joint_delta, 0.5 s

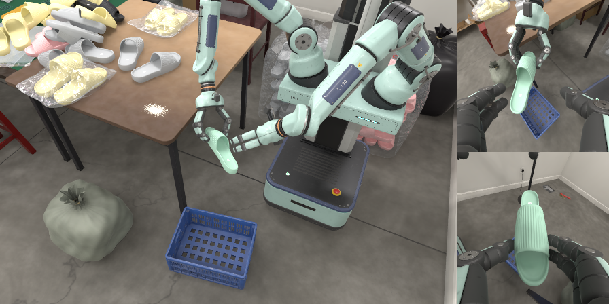R joints 65 29 23 126 -103 -27 108, 514 -399 756, 59 43 -69, 71 -68 19, 56, tips 0 -44 176, 15 32 177, -15 36 177. L joints -38 56 -17 87 37 58 -54, 551 -235 848, -15 -66 -73, -88 42 -20, 103, tips 0 64 177, 15 -62 178, -15 -62 178. Torso joints 399. Camera 1322 51 1705, -60 -28 -75, -44 90 1

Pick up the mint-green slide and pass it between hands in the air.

R416546448458373470554486t500521495i500484495m500486497 L469553480446479501510501t500500500i500500500m500500500
